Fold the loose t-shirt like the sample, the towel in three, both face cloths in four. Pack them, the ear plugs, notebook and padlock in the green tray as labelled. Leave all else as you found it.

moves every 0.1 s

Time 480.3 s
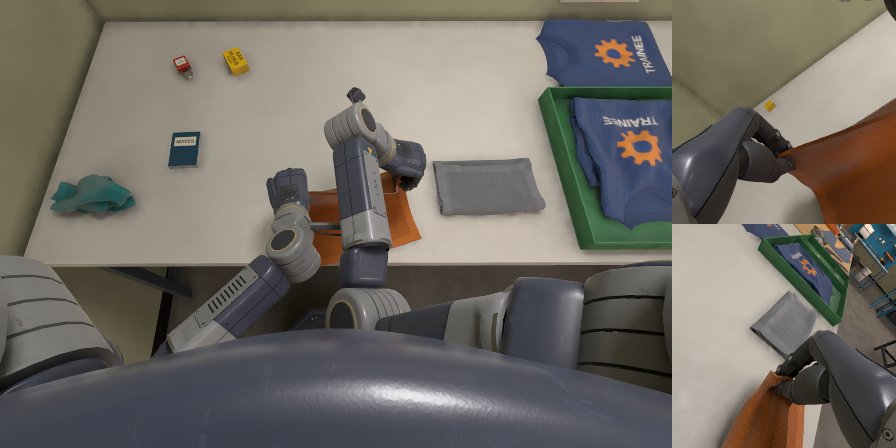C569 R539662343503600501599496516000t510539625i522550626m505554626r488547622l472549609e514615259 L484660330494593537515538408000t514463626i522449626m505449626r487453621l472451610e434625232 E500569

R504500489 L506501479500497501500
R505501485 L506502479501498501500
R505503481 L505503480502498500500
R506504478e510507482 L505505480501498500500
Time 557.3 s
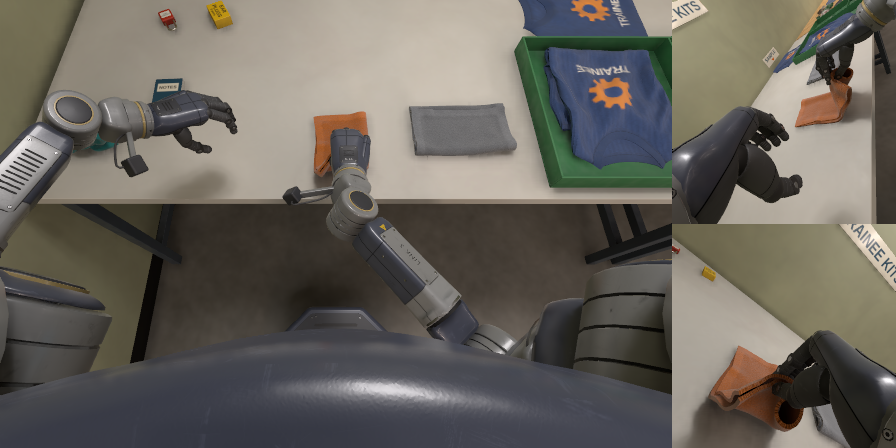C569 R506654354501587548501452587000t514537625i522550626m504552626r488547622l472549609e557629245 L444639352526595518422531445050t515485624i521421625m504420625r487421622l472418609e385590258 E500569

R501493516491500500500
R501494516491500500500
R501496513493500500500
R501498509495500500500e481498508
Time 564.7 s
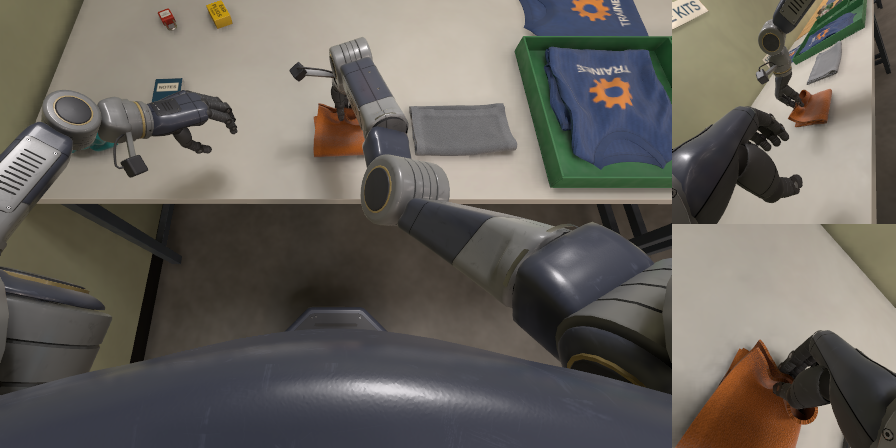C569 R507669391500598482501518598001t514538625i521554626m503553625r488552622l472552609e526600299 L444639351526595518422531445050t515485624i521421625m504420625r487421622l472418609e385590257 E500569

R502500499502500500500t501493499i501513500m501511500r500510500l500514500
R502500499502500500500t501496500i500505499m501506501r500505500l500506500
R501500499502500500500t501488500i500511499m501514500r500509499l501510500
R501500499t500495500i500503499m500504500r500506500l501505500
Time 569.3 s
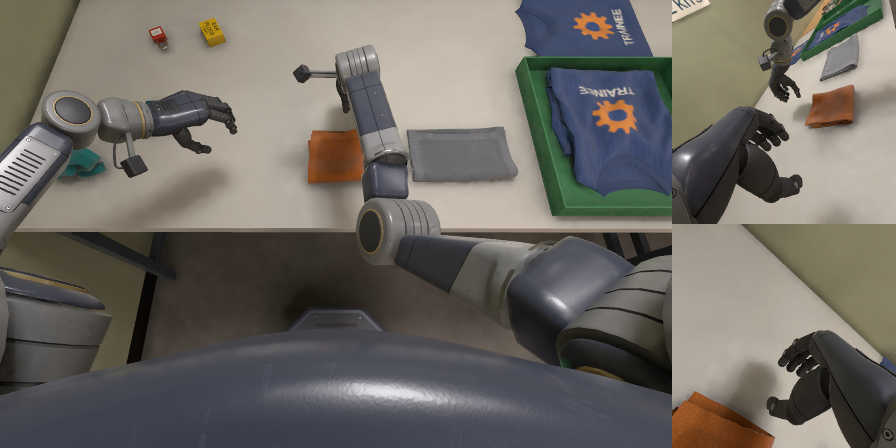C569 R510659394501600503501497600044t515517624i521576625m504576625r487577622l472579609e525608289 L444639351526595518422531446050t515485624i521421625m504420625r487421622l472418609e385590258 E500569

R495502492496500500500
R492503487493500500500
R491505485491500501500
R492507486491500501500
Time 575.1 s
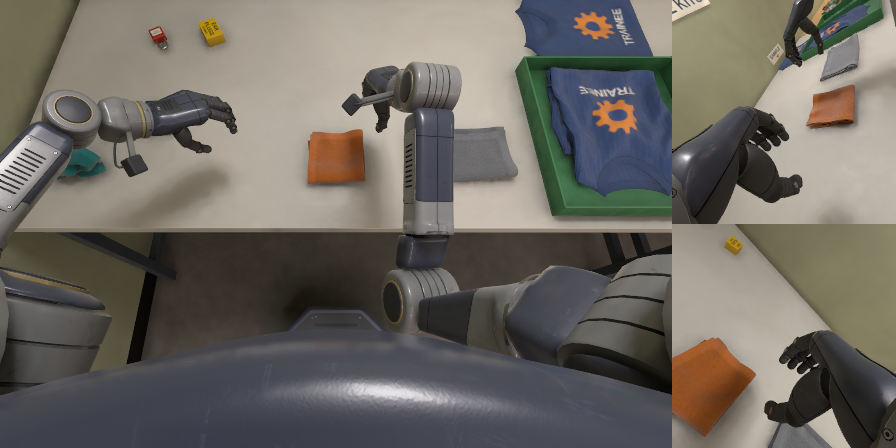C569 R524639366498600509475491596054t515512624i521581625m504581625r487581622l472584609e534623267 L444639351526595518422531445050t515485624i521421625m504420625r487421622l472418609e385590258 E500569

hold
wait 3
L501499496500497500500
L500499493500493500500m500501500l500501500e502506486
L499498490501488500500e505511478
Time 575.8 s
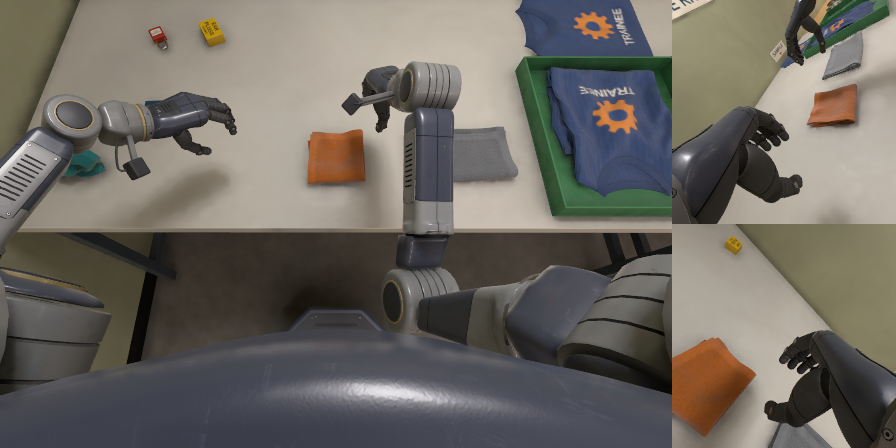C569 R524639366498600509475491596054t515512624i521581625m504581625r487581622l472584609e534623267 L444639350525595519425531442050t515485624i521421625m504421625r487421622l472418609e386591255 E500569

L500497488501485500500e506512473
L501497488501485500500e508512473
L501498488501485500500t500499500r500501500e511514473
R501500500 L500498488501484500500i500501500e516518472
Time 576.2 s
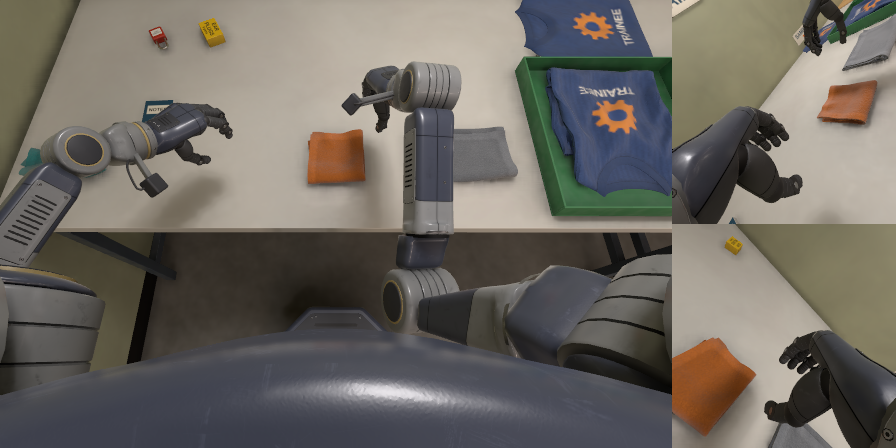C569 R524639367498600509475491596054t515512624i521581625m504581625r487581622l472584609e534623268 L444639346520595526440532426049t515485624i521421625m504421625r487421622l472419609e389597243 E500569

L500497488501484500500e522522472
L500497488501485500500e525522474
L500498487501485500500l500501500e527520475
L500498487501484500500i500501500m500501500e530520476
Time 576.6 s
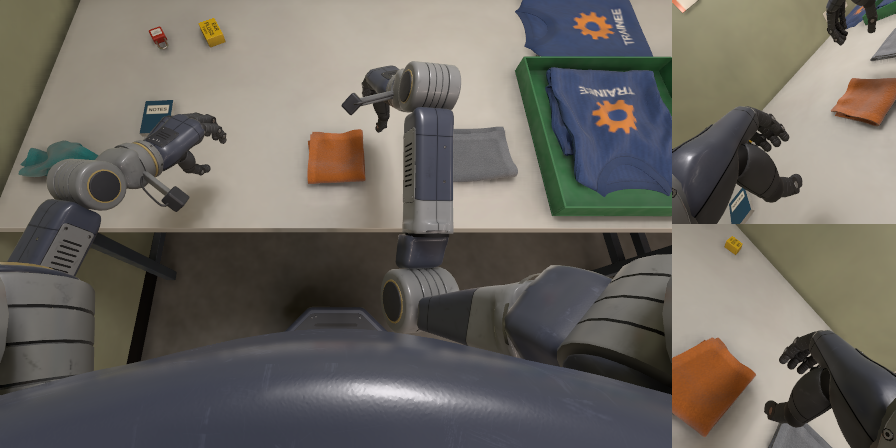C569 R524639367498600509475491596054t515512624i521581625m504581625r487581622l472584609e533623268 L443638341514594531460534415048t515485624i521421625m504421625r487421622l472419609e400606230 E500569

L500498488501484500500e534520478
L500498489501485500500
L500498488501485500500r500501500
L500498488500484500500t500499500
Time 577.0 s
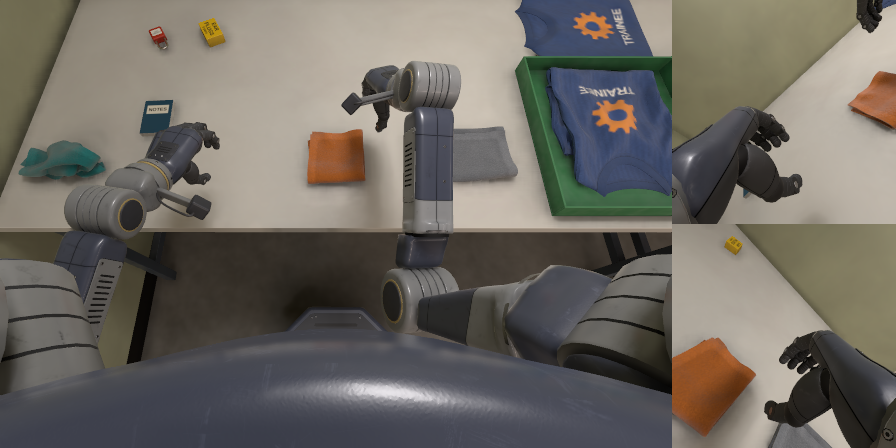C569 R524639367498600509475491596054t515512624i521581625m504581625r487581622l472584609e533623268 L442637336507593536482536409047t515485624i521422625m504422625r487422622l472420609e415614220 E500569

L500497488500484500500l500501500
L499497488501485500500t500495500i500503500m500502500
L499498489501485500500t500500501i500501500m500501500
L500498491500488500500
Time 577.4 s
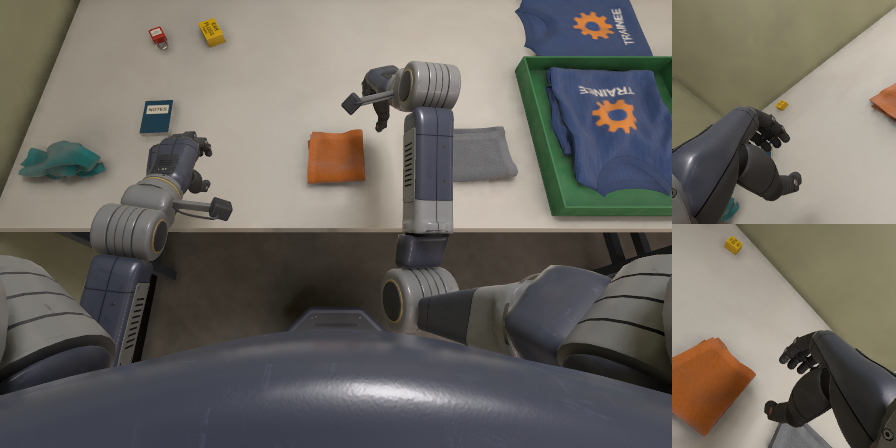C569 R524639367498600509475491596054t515512624i521581625m504581625r487581622l472584609e533623268 L441636332498593537504537407043t515482624i521424625m504423625r487422622l472420609e428616213 E500569

L500498493500491500500t500501500
hold
hold
hold
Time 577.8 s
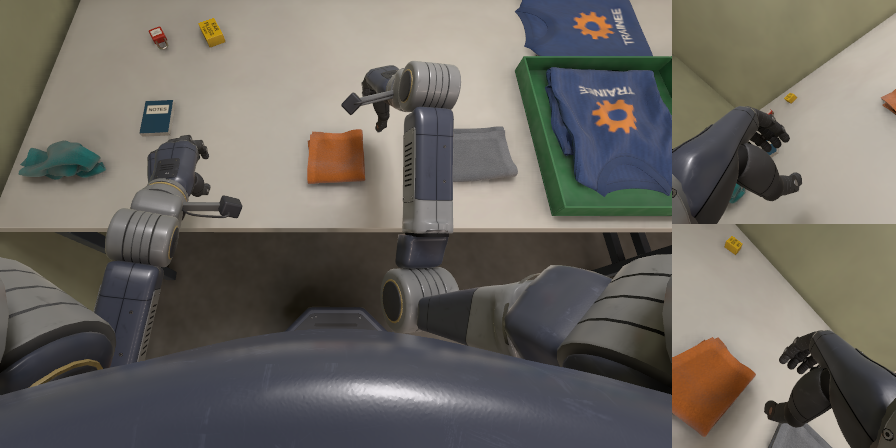C569 R524639367498600509475491596054t515512624i521581625m504581625r487581622l472584609e533623268 L441635330496593537512537408044t515483624i521423625m504423625r487422622l472420609e431616212 E500569

B500502500
B500508500
B500517500
B500526500
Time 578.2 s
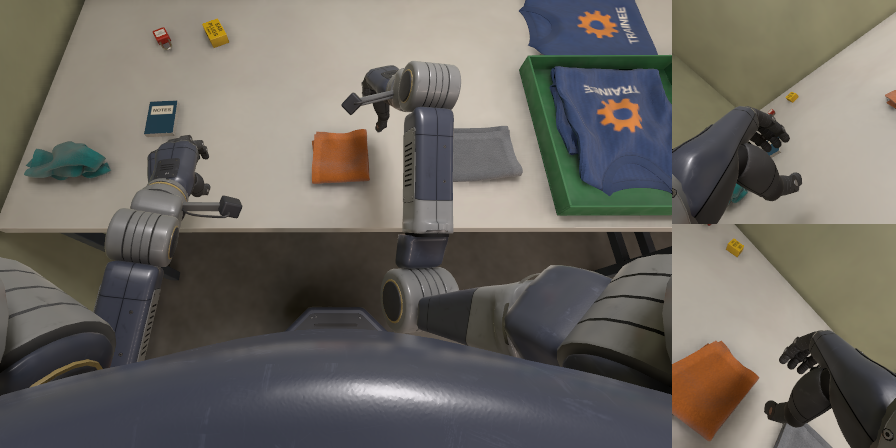C569 R523640367497600509475491596054t515512624i521581625m504581625r487581622l472584609e533623268 L440635330495593537512537408044t515483624i521423625m504423625r487422622l472420609e431616212 E500569

B500535500
B500542500
B500549500
B501554500
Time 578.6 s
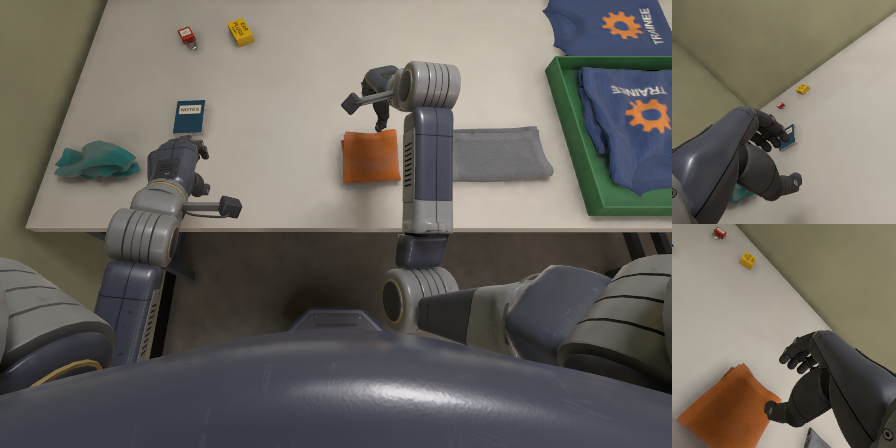C569 R524639367498600509475491596054t515512624i521581625m504581625r487581622l472584609e536623268 L441636330495593537512537408044t515483624i521423625m504423625r487422622l472420609e434616212 E500569

B501558500
B500561500
B500563500
B500563500
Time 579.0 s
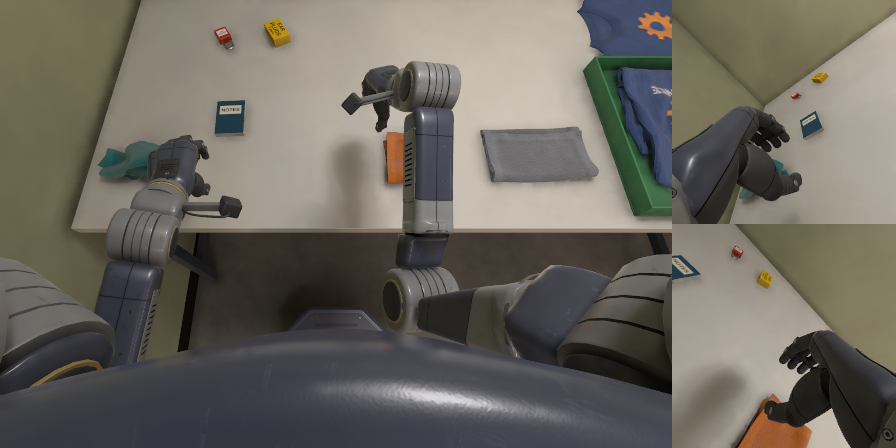C569 R524639367498600509475491596054t515512624i521581625m504581625r487581622l472584609e537623268 L441636330496593537512537408044t515483624i521423625m504423625r487422622l472420609e435616212 E500569

B500562500
B500560500
B500557500
B500552500
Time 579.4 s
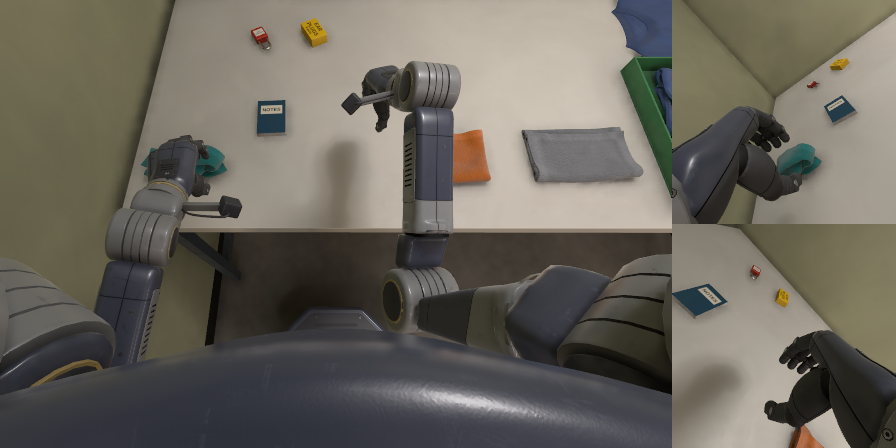C569 R524639367498600509475491596054t515512624i521581625m504581625r487581622l472584609e537623268 L441636330496593537512537408044t515483624i521423625m504423625r487422622l472420609e435616212 E500569

B500546499
B500539500
B500531500
B500523500
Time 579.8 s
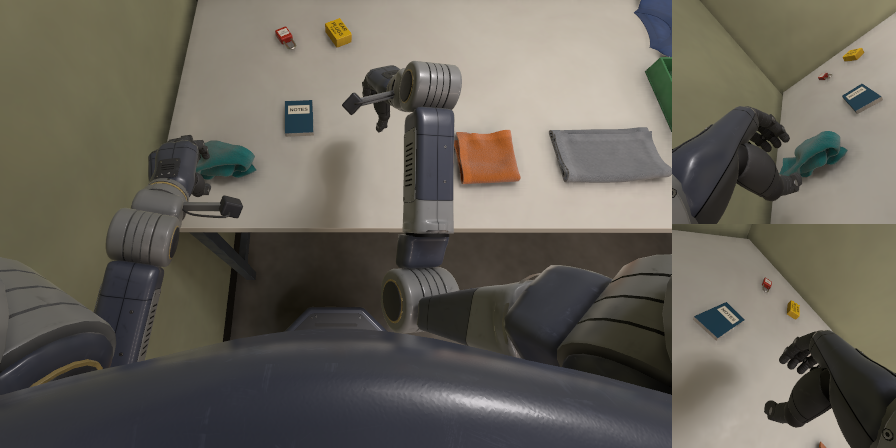C569 R525639367498600509475491596054t515512624i521581625m504581625r487581622l472584609e536623268 L442636330496593537512537408044t515483624i521423625m504423625r487422622l472420609e434616212 E500569

B500515500
hold
hold
hold
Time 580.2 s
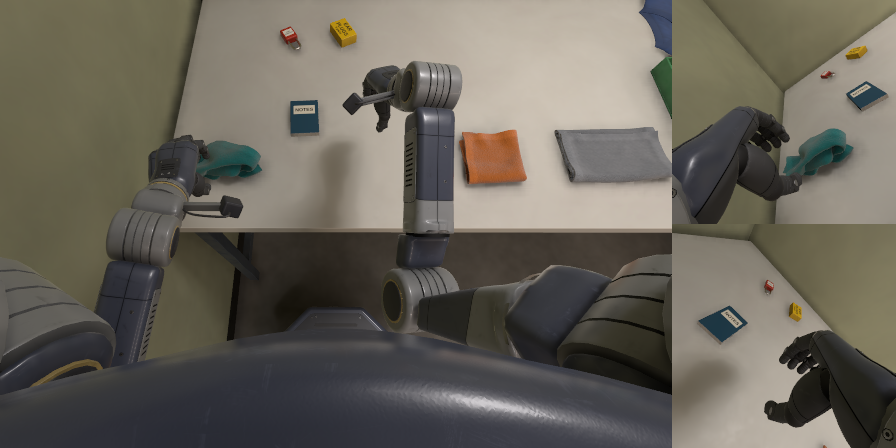C569 R524639367498600509475491596054t515512624i521581625m504581625r487581622l472584609e534623268 L442635330496593537512537408044t515483624i521423625m504423625r487422622l472420609e431617212 E500569

hold
hold
hold
hold
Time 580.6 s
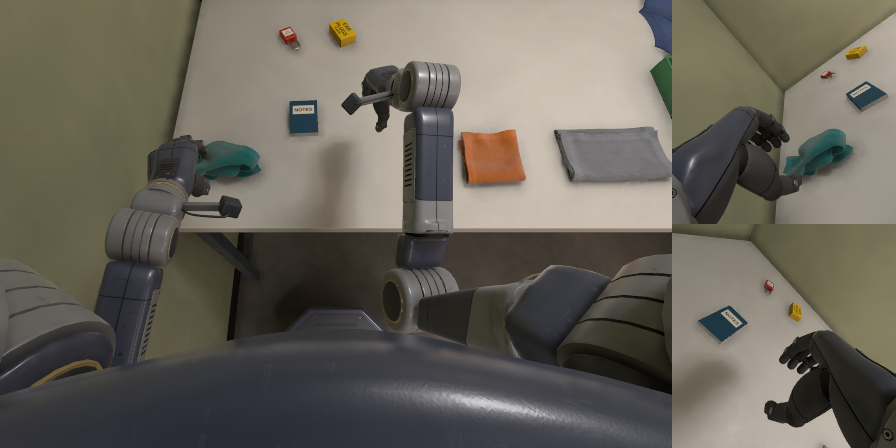C569 R524639367498600509475491596054t515512624i521581625m504581625r487581622l472584609e534623268 L441636330496593537512537408044t515483624i521423625m504423625r487422622l472420609e431616212 E500569

hold
hold
L496503499502499500500
L490508499503499501500i500501500r500501500l500501500
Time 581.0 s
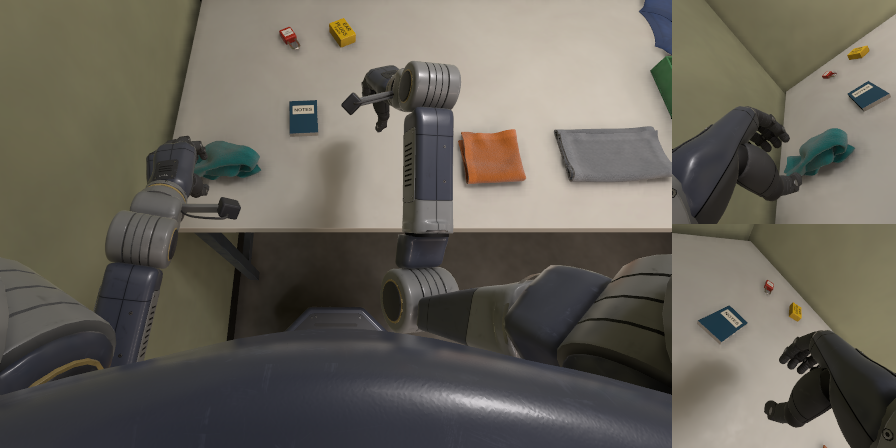C569 R524639367498600509475491596054t515512624i521581625m504581625r487581622l472584609e533623268 L439637330495592538512539409045t515483624i521423625m504423625r487422622l472420609e431616211 E500569

L484513500505498501500
L480516501507497501500t500499500r500501500
L480519501507497502500m500501500
L481520502507497502500r500501500l501501500
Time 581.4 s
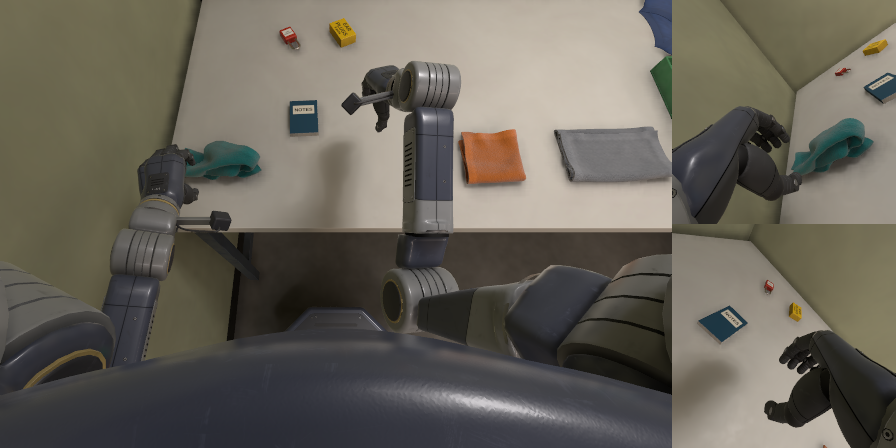C569 R524639367498600509475491596054t515512624i521581625m504581625r487581622l472584609e533623268 L431644331491588547515547413043t515482624i521424625m504424625r487423622l472421609e433614207 E500569

L483521503507497501500
L484521503508497501500
L484521504508497502500
L486522505508498502500
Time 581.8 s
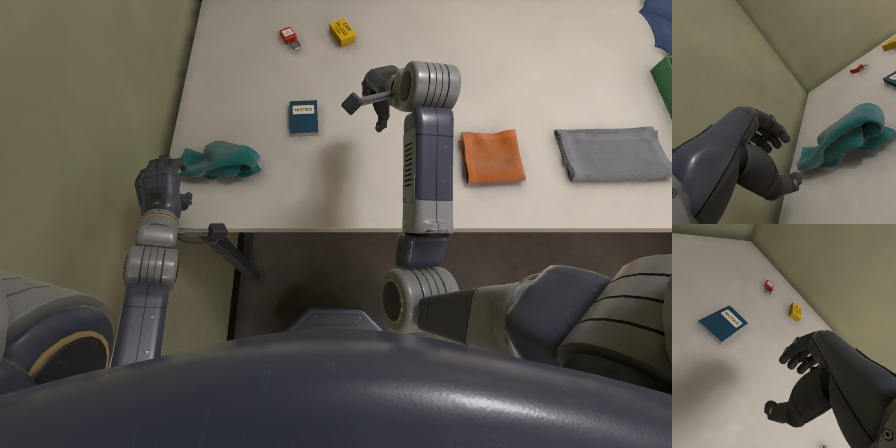C569 R524639367498600509475491596054t515512624i521581625m504581625r487581622l472584609e533623268 L423654334487582556517558420043t515482624i521424625m504424625r487424622l473422609e441616207 E500569

L487523506508498502500
L488523506508497502500
L490519505506498502500
L494513504504499501500
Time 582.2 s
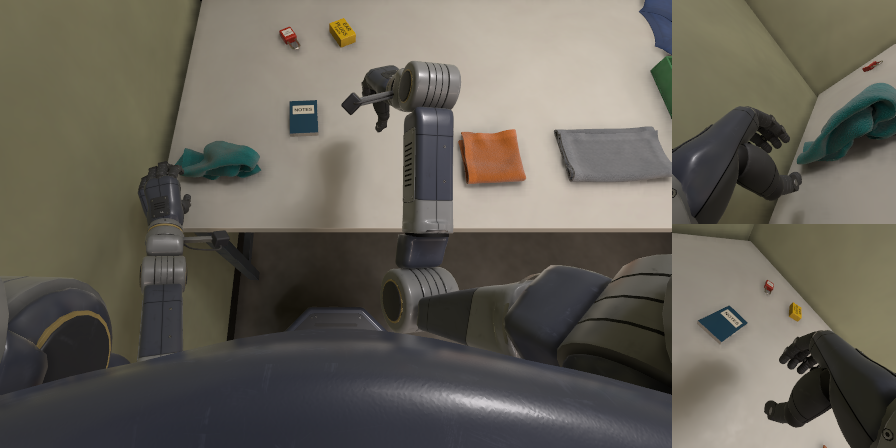C569 R524639367498600509475491596054t515512624i521581625m504581625r487581622l472584609e533623268 L418663337484575564518566427043t515482624i521424625m504424625r487424622l473422609e451620213 E500569

L497506502
L499501500501499500500
hold
hold
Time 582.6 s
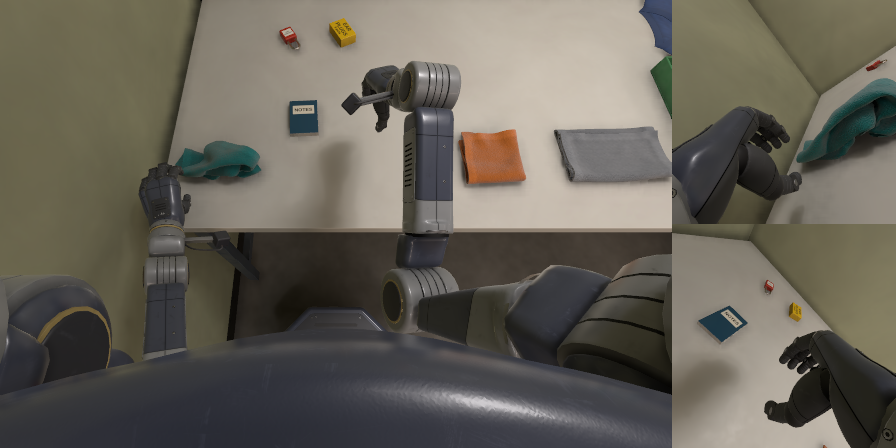C569 R524639367498600509475491596054t515512624i521581625m504581625r487581622l472584609e533623268 L418664338483574565519567428043t515482624i521424625m504424625r487424622l473422609e452621215 E500569

L501502501
L501505503501501501500
L500507506502501501500
L500508508503500501500
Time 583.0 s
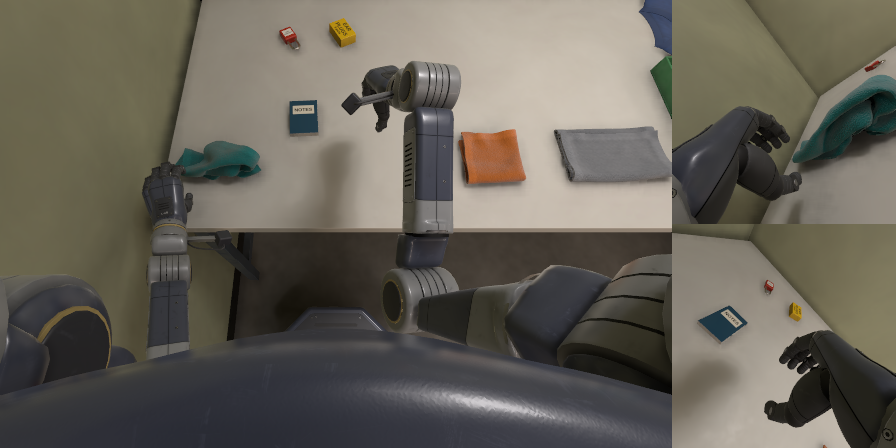C569 R524639367498600509475491596054t515512624i521581625m504581625r487581622l472584609e533623268 L418666340483573566518569429043t515482624i521424625m504424625r487424622l473422609e452622217 E500569

L500508509503500501500
L500507510503501500500
L499506510503501500500
L499506509503501501500
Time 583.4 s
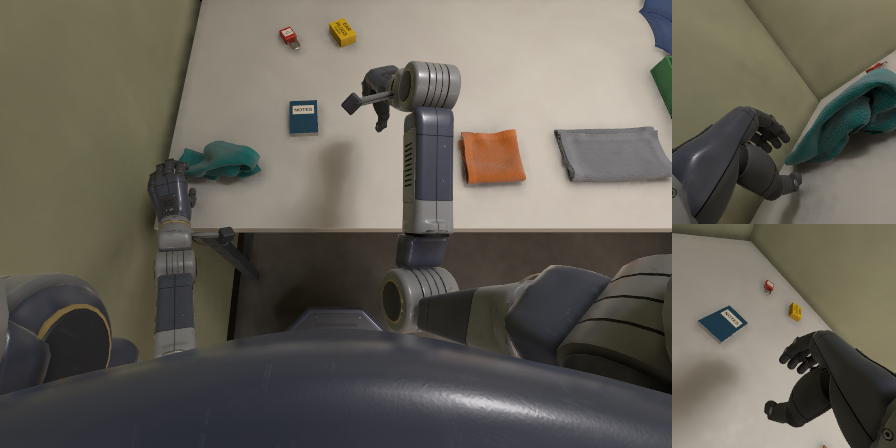C569 R524639367498600509475491596054t515512624i521581625m504581625r487581622l472584609e533623268 L417670345483569570516572432043t515482624i521424625m504424625r487424622l473422609e453624223 E500569

L499505509503500501500
L499503510502500501500
L499502511
L499502511501501500500
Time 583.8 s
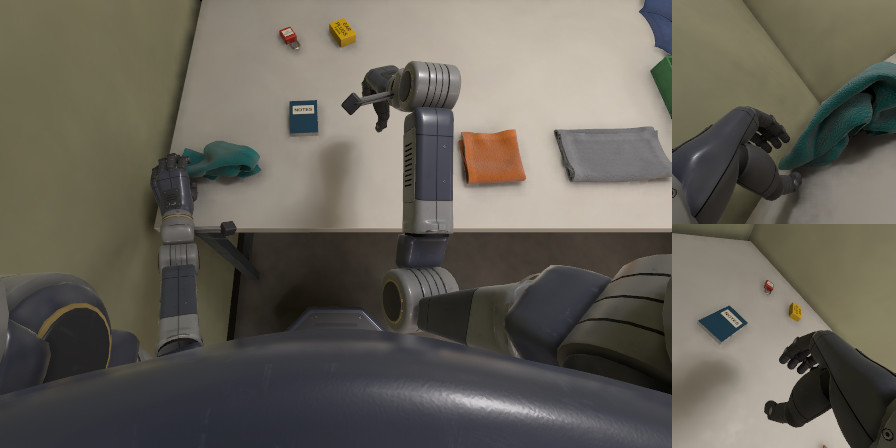C569 R524639367498600509475491596054t515512624i521581625m504581625r487581622l472584609e533623268 L417671350483568572515574434043t515482624i521424625m504424625r487424622l473422609e453626229 E500569

L497501511
L497500511
L498500511
L497499511
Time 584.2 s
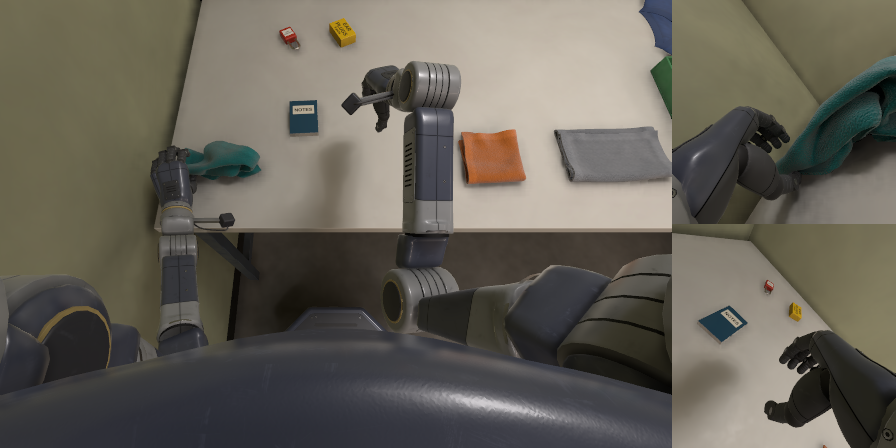C569 R524639367498600509475491596054t515512624i521581625m504581625r487581622l472584609e533623268 L415672355483567572515574435042t515481624i521424625m504424625r487424622l473422609e452627234 E500569

L498499509
L499499506
hold
L500500500
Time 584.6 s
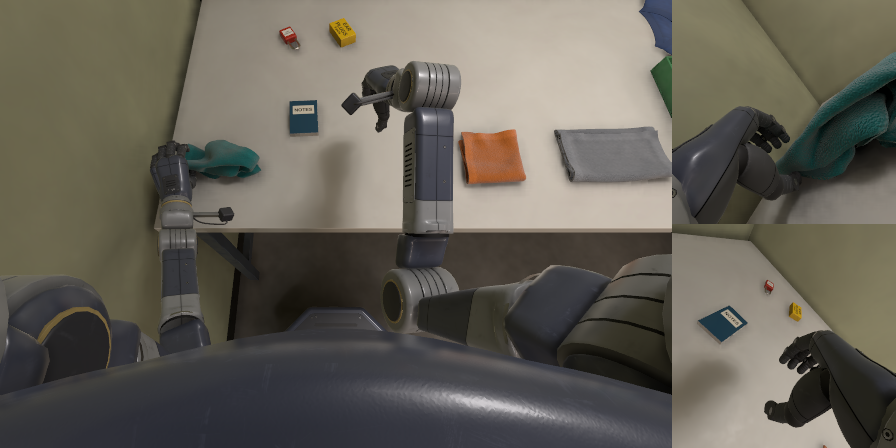C569 R524639367498600509475491596054t515512624i521581625m504581625r487581622l472584609e533623268 L415672357483567572515574435042t515481624i521424625m504424625r487424622l473422609e452628237 E500569

L500500499
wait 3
L500499499
Lt499501500
hold
hold
L500500500498500500500
L500500501495500499500
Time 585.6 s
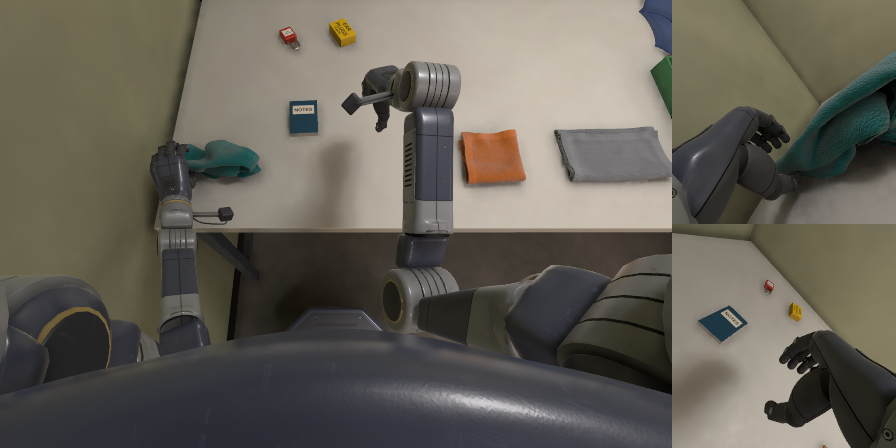C569 R524639367498600509475491596054t515512624i521581625m504581625r487581622l472584609e533623268 L415672358483568571515573434042t515481624i521424625m504424625r487424622l473422609e452628237 E500569

L500500502492501498500t500502501
L500500502490501498500
L500500502491500498500
L500500501493500498500
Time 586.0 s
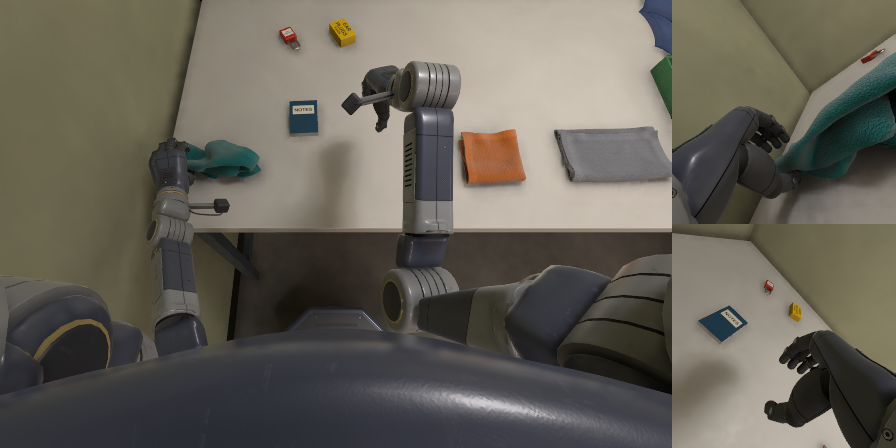C569 R524639367498600509475491596054t515512624i521581625m504581625r487581622l472584609e533623268 L415672358486577562517563424041t515480625i521424625m504424625r487424622l473422609e451628238 E500569

L500500501494501498500t500504500
L500499502494500499500
L500499502494500499500t500505500
L500499501495500499500
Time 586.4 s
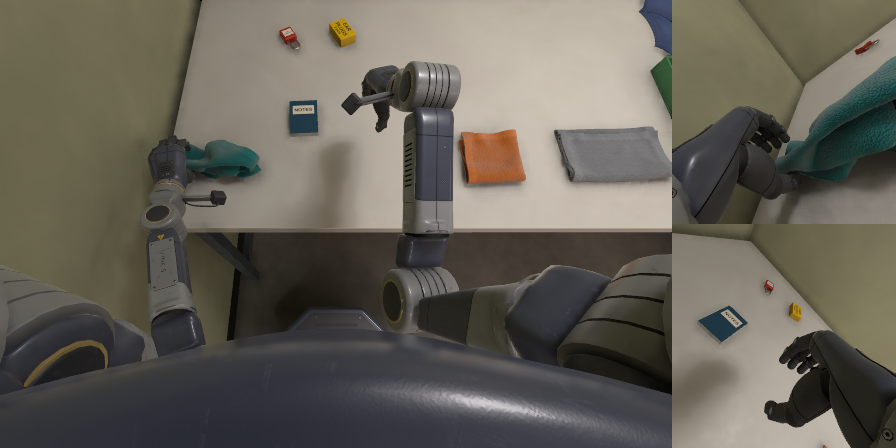C569 R524639367498600509475491596054t515512624i521581625m504581625r487581622l472584609e533623268 L415673359488583554517556419042t515481624i521424625m504424625r487424622l473422609e450628239 E500569

L499500501494500498500
L500501501492501498500t500503500
L500501502490501498500
L499501502490500498500
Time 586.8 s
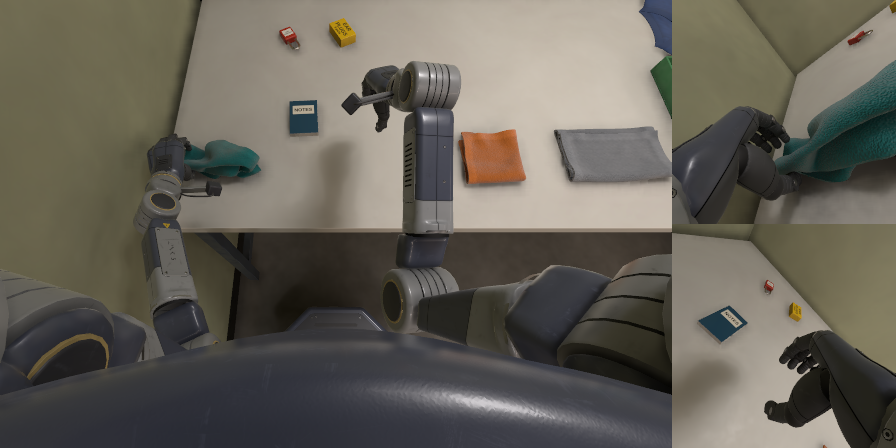C569 R524639367498600509475491596054t515512624i521581625m504581625r487581622l472584609e533623268 L414673360491589544518545413043t515482624i521424625m504424625r487424622l473422609e452629244 E500569

L499500501492500498500
hold
L500500499499500500500
hold
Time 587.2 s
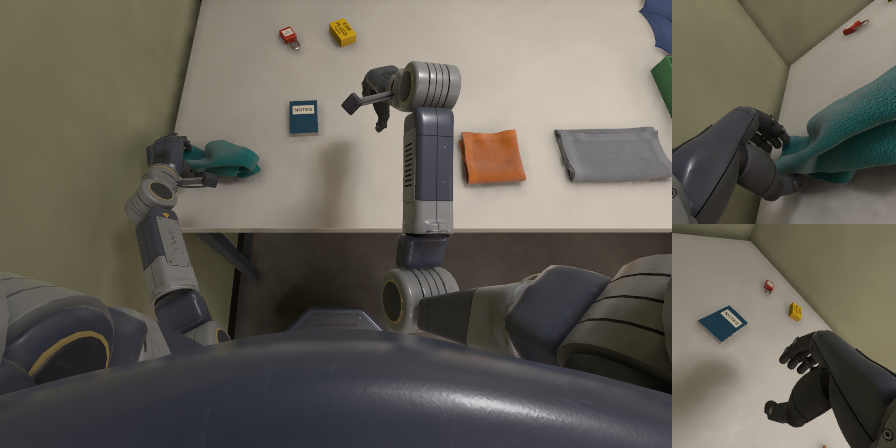C569 R524639367498600509475491596054t515512624i521581625m504581625r487581622l472584609e533623267 L414673360492592537519538409044t515483624i521424625m504424625r487424622l473422609e453629247 E500569

Lt500501501
Li500501500m500501500r500501500
L501500499t500499500r500505500l500505500
L501502497t500491498i500505499m500503499r500506500l500506500
L502502496t501484497i500508499m500504499r500505500l500505500
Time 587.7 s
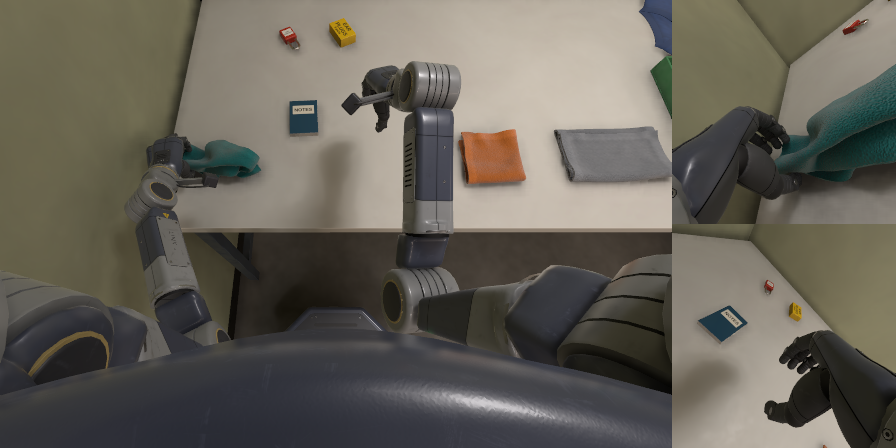C569 R524639367498600509475491596054t515512624i521581625m504581625r487581622l472584609e533623268 L414674360492593537519538409040t515481624i521426625m504426625r487428622l473426609e453629247 E500569

L502502496t502476494i500513498m500507499r500503500l500503500
L502500497t501482495m500506499r500503500l500503500
L502500497t501483495i499511498m500508499r500505500l500505500
L501500497t498509505i500499502m500504501r500506500l500505500
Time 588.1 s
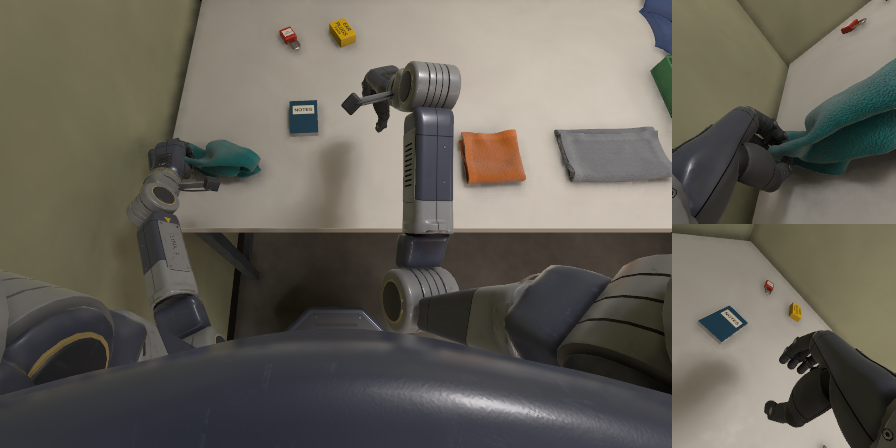C569 R524639367498600509475491596054t515512624i521581625m504581625r487581622l472584609e533623268 L415675358492593537519538409005t517457619i521439623m504434624r487433622l473431609e453629245 E500569

L501500497t498511506i500498502r500506500l500505500
L501500498t499508504i501501501m500502501r500506500l500505500
L501500498499501500500t500499501i500504500m500504500r500506500l500505500
L501500498t500496500i500504500m500504500l500505500
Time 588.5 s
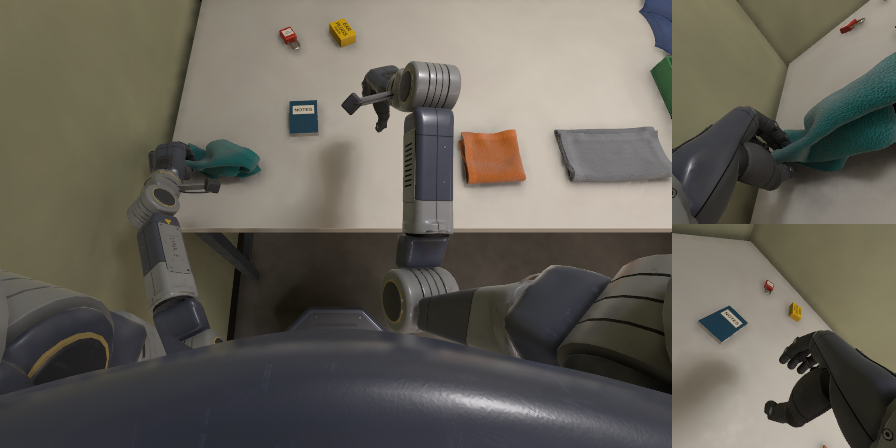C569 R524639367498600509475491596054t515512624i521581625m504581625r487581622l472584609e533623268 L415675357493593537518537409012t515466624i521439625m504438625r487441622l473437609e452629244 E500569

Li500504500m500504500l500504500
Lt500497500i500504500m500504500r500502500l500503500
Lt500496500i500505500m500504500r500506500l500505500
Lt500496500i500505500m500505500l500505500
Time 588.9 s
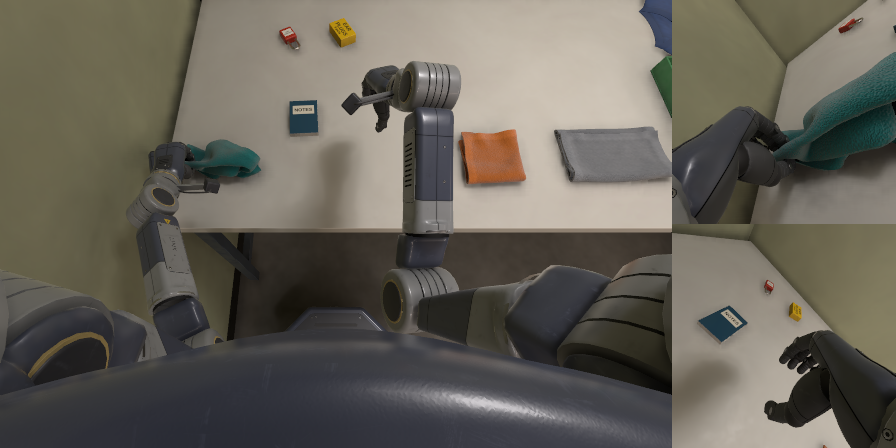C569 R524639367498600509475491596054t515512624i521581625m504581625r487581622l472584609e533623268 L415675357493593536518537409004t515462624i521444626m504442625r487445622l472442609e452629244 E500569

Lt500495500i500506500m500505500r500506499l500506500
Lt500494500i500507499m500505500r500506499l500506500
Lt500492499i500509498m500506500l500505500
Lt500496498i499505498m500506499
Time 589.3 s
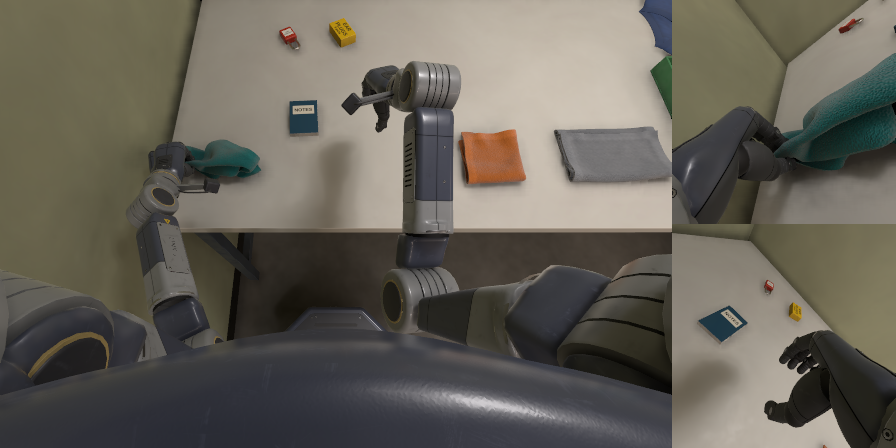C569 R524639367498600509475491596054t515512624i521581625m504581625r487581622l472584609e533623268 L415675357493593537518537409001t515462626i522445627m504446627r487452621l472450610e452629244 E500569

Lt500496498m500507498
Lt501483494i498511496m500505497
Lt503472490i498516494m501506496
Lt504465485i498520492m501508495
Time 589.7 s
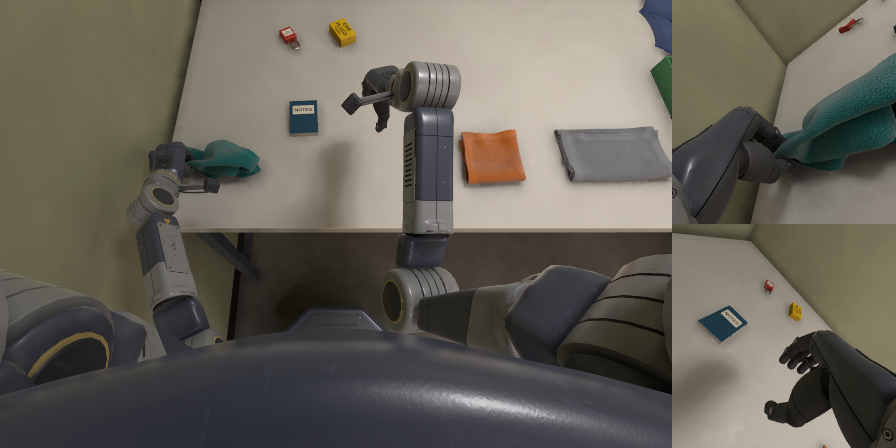C569 R524639367498600509475491596054t515512624i521581625m504581625r487581622l472584609e533623268 L415675357493593537518537409000t514462625i520446627m504448626r487453621l472451610e452629244 E500569

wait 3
Lt505467485
hold
hold
Lm501510495
hold
hold
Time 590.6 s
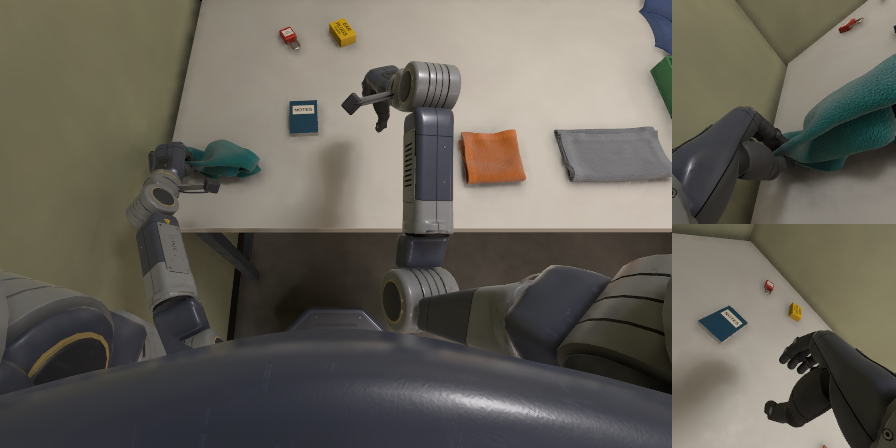C569 R524639367498600509475491596054t515512624i521581625m504581625r487581622l472584609e533623268 L415675357493593536518537409000t514459625i524447626m505447626r487453621l472451610e452629244 E500569

hold
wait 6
L502493499502499501500
L503486498503498501500
L504477497504498501500
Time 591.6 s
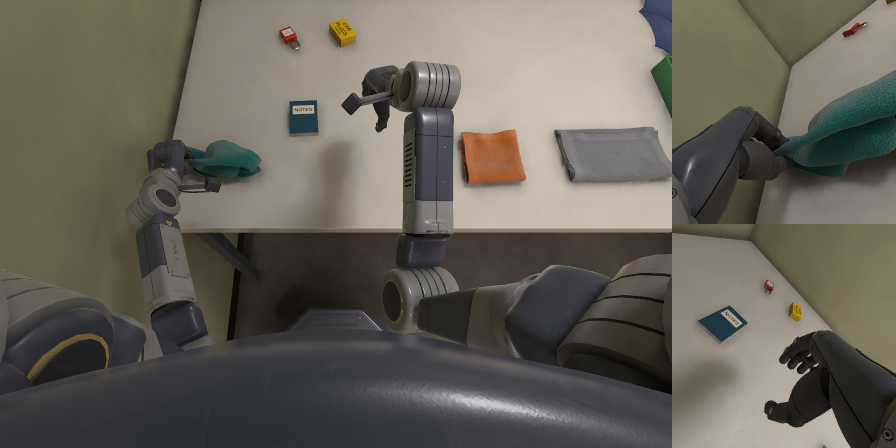C569 R524639367498600509475491596054t515512624i521581625m504581625r487581622l472584609e533623267 L415671357491592539520540410000t514459625i524447626m505447626r487453621l472451610e452629242 E500569

L506473497505498501500
L506479498505498501500
L504487499
L503491498502499500500
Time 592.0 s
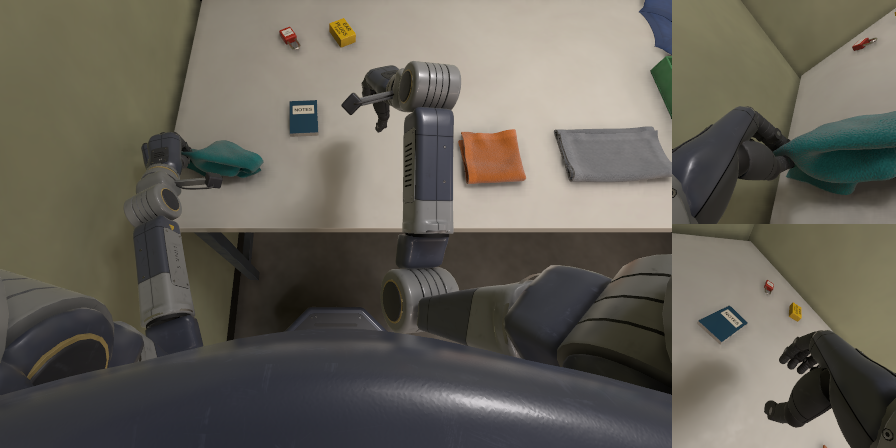C569 R524639367498600509475491596054t515512624i521581625m504581625r487581622l472584609e533623268 L417663357489589544521545413000t514459625i524447626m505447626r487453621l472451610e450628238 E500569

L503492498502499501500e506500498
L502492498502499501500e512500501
L501490499503499501500e512500502
L503491499503499501500e510499501
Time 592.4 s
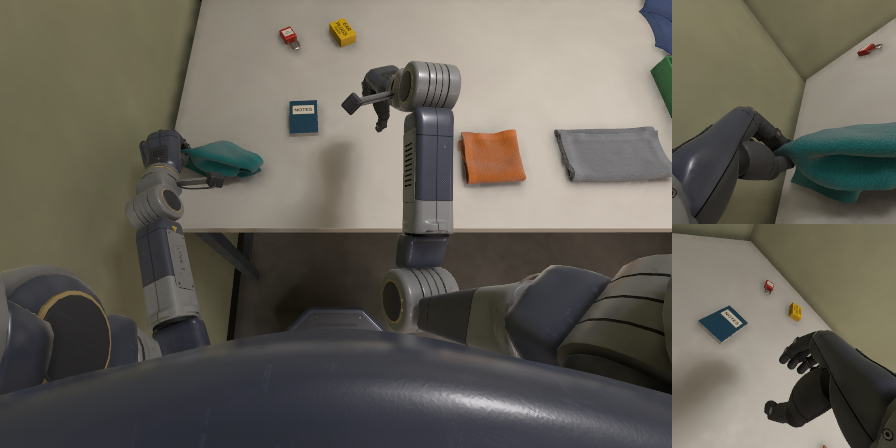C569 R524639367498600509475491596054t515512624i521581625m504581625r487581622l472584609e533623268 L418660356487587547522548415000t514459625i524447626m505447626r487453621l472451610e454628237 E500569

L504491498502499501500e511499500
L504489498503499501500e513499501
L505488498503499501500e514499501
L505488498503499501500e514498501
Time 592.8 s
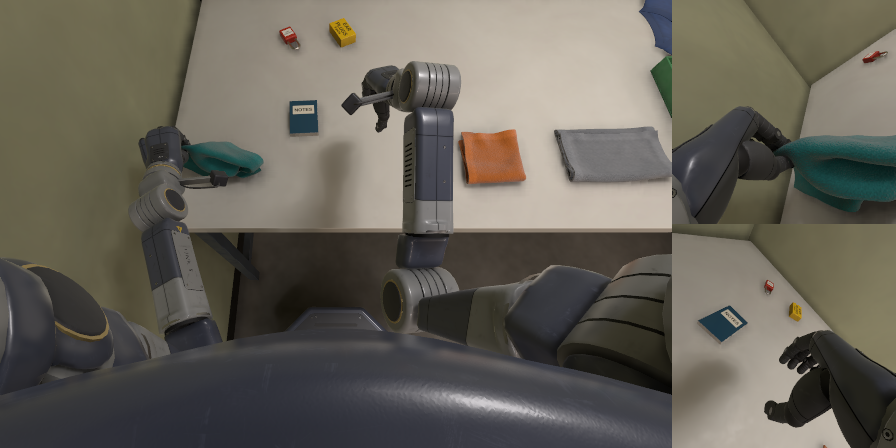C569 R524639367498600509475491596054t515512624i521581625m504581625r487581622l472584609e533623268 L420655356485585550523552418000t514459625i524447626m505447626r487453621l472451610e459627236 E500569

L505488498503499501500e514498501
L508483498505498501500e519497500
L512476497507497502500e527494500
L514472497508497502500e531492499
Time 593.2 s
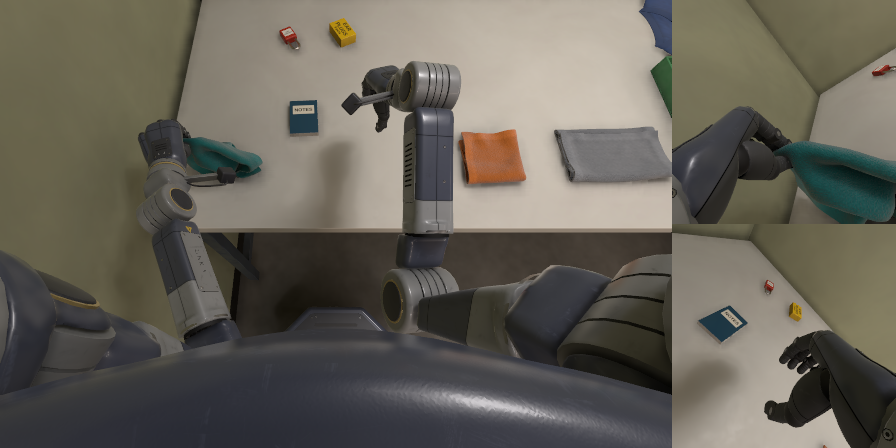C569 R524639367498600509475491596054t515512624i521581625m504581625r487581622l472584609e533623268 L423646356481581556524559423000t514459625i524447626m505447626r487453621l472451610e469626236 E500569

L516472497508497502500e531490500
L517473497508497503500e531488499
L518473497508497503500e530487498
L516478497506497502500
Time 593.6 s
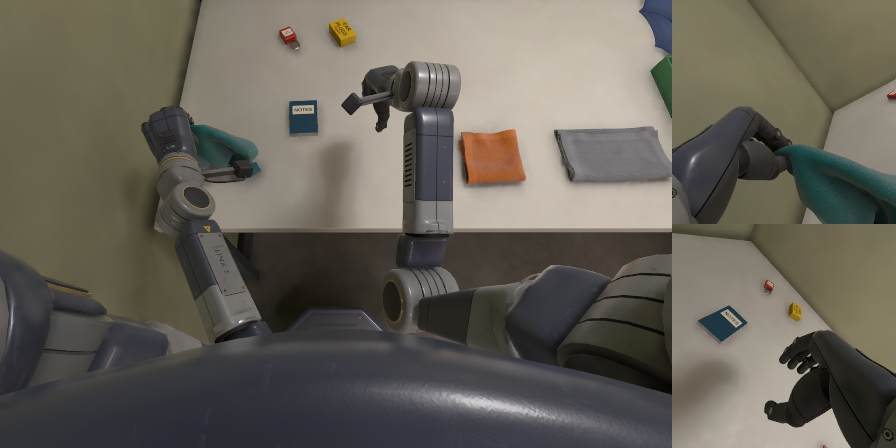C569 R524639367498600509475491596054t515512624i521581625m504581625r487581622l472584609e533623268 L431634355476573564525568432000t514459625i524447626m505447626r487453621l472451610e483620236 E500569

L512484497505498501500
L507490498503499501500
hold
hold
